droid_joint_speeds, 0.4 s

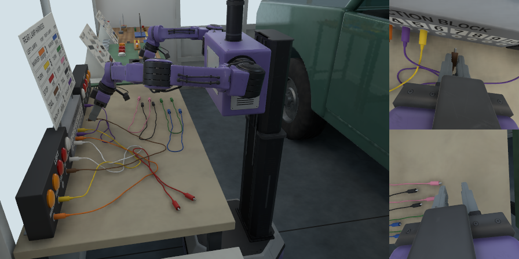R joints 94 110 93 136 -72 -86 52, 400 -410 119, 42 1 -91, 0 -100 -1, 30. L joints 99 5 72 76 -85 -78 99, 614 -48 59, 50 0 -86, -1 -100 0, 12. Torso joints 712. Base. Camera 423 1214 626, -16 -87 -46, -98 18 0

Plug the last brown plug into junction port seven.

[0.00, 0.00, 0.00, 0.00, 0.00, 0.00, 0.00, 0.68, -0.04, -0.06, -0.02, -0.15, 0.01, 0.05, -0.10, 1.00, 0.000, 0.000, 0.000, 0.000]
